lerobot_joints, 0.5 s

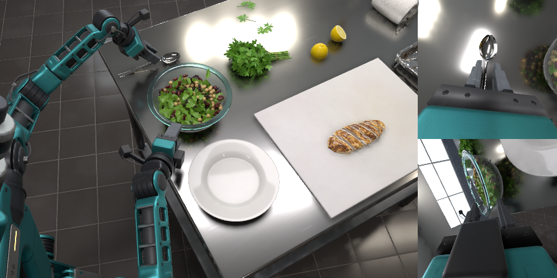R joints 64 -13 -76 80 -146 43 -61, 421 324 116, 36 83 -42, -16 -39 -91, 42. L joints -8 62 40 77 -114 76 -19, 395 685 48, 56 12 -82, 20 -98 -1, 27. Torso joints 196. Camera 397 -225 966, 11 52 -85, 98 -18 2
{"right_j1.pos": 64.5, "right_j2.pos": -13.4, "right_j3.pos": -76.1, "right_j4.pos": 80.1, "right_j5.pos": -145.5, "right_j6.pos": 43.4, "right_j7.pos": -61.1, "right_grip.pos": 45, "left_j1.pos": -8.4, "left_j2.pos": 62.2, "left_j3.pos": 39.6, "left_j4.pos": 76.7, "left_j5.pos": -114.3, "left_j6.pos": 76.0, "left_j7.pos": -19.4, "left_grip.pos": 28, "t1.pos": 196.4}

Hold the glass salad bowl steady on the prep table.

{"right_j1.pos": 65.2, "right_j2.pos": -19.9, "right_j3.pos": -77.4, "right_j4.pos": 67.4, "right_j5.pos": -143.2, "right_j6.pos": 37.3, "right_j7.pos": -64.7, "right_grip.pos": 37, "left_j1.pos": -9.5, "left_j2.pos": 59.5, "left_j3.pos": 38.5, "left_j4.pos": 76.4, "left_j5.pos": -116.1, "left_j6.pos": 72.6, "left_j7.pos": -19.3, "left_grip.pos": 28, "t1.pos": 196.4}
